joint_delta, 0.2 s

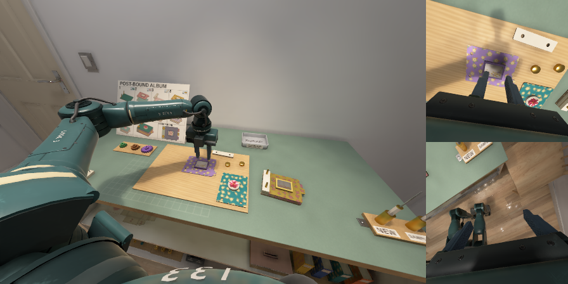R joints 15 126 0 120 129 -87 24, 304 -372 252, 0 0 -100, 0 -100 0, 110. L joints 90 57 -92 100 -90 88 59, 469 289 66, 0 0 -100, 28 -96 0, 36. Torso joints 307. Base. Head 29 36. Camera 106 43 451, 71 39 -59, 49 -87 0

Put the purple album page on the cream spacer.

R500499498502498502501500 L499508496498497500494500 T502 B500500500
